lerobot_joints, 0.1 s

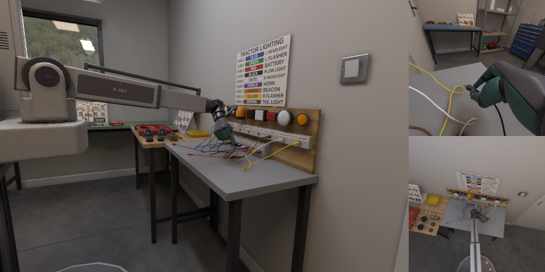R joints -4 83 225 -46 -104 156, 717 -119 891, 26 -47 -84, -81 -58 7, 0, tips 17 41 121, 16 62 122, 7 32 70, -8 29 64, -17 31 56. Torso joints 633. Base. Camera 88 -805 1074, 56 81 -17, 83 -56 2
{"j1.pos": -4.0, "j2.pos": 82.7, "j3.pos": 225.2, "j4.pos": -46.4, "j5.pos": -104.3, "j6.pos": 155.5, "grip.pos": 0, "thumb_x.pos": 16.8, "thumb_y.pos": 40.6, "thumb_z.pos": 120.8, "index_x.pos": 16.3, "index_y.pos": 62.0, "index_z.pos": 122.2, "middle_x.pos": 6.8, "middle_y.pos": 32.5, "middle_z.pos": 70.3, "ring_x.pos": -7.7, "ring_y.pos": 28.7, "ring_z.pos": 64.0, "little_x.pos": -17.1, "little_y.pos": 31.1, "little_z.pos": 56.3, "t1.pos": 633.1, "forward.pos": 0.0, "left.pos": 0.0, "turn_left.pos": 0.0}

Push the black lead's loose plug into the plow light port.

{"j1.pos": -5.6, "j2.pos": 83.4, "j3.pos": 221.9, "j4.pos": -48.2, "j5.pos": -98.1, "j6.pos": 151.4, "grip.pos": 0, "thumb_x.pos": 20.3, "thumb_y.pos": 63.5, "thumb_z.pos": 108.9, "index_x.pos": 19.7, "index_y.pos": 38.0, "index_z.pos": 113.7, "middle_x.pos": 6.7, "middle_y.pos": 32.1, "middle_z.pos": 70.5, "ring_x.pos": -7.8, "ring_y.pos": 28.8, "ring_z.pos": 62.8, "little_x.pos": -16.7, "little_y.pos": 31.2, "little_z.pos": 56.9, "t1.pos": 633.1, "forward.pos": 0.0, "left.pos": 0.0, "turn_left.pos": 0.0}
